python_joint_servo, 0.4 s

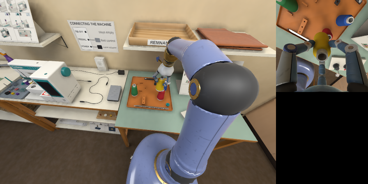R joints -20 11 -16 98 5 64 89, 505 55 1019, 13 4 -99, 6 -100 -4, 39, tips 0 -28 146, 23 14 146, -23 14 146. Torso joints 449. Base. Camera 16 160 1469, 64 7 -77, 11 -99 0
arm.servo_j([-0.342, 0.185, -0.271, 1.707, 0.092, 1.122, 1.560])
arm.gripper.move(0.039)
arm.move_thumb(0.000, -0.028, 0.146)
arm.move_index(0.023, 0.014, 0.146)
arm.move_middle(-0.023, 0.014, 0.146)
torso.move(0.449)
base.move(0.000, 0.000, 0.000)

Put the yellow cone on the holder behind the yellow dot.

arm.servo_j([-0.188, 0.133, -0.352, 1.746, 0.118, 1.158, 1.316])
arm.gripper.move(0.024)
arm.move_thumb(0.000, -0.014, 0.140)
arm.move_index(0.005, 0.004, 0.138)
arm.move_middle(-0.006, 0.003, 0.138)
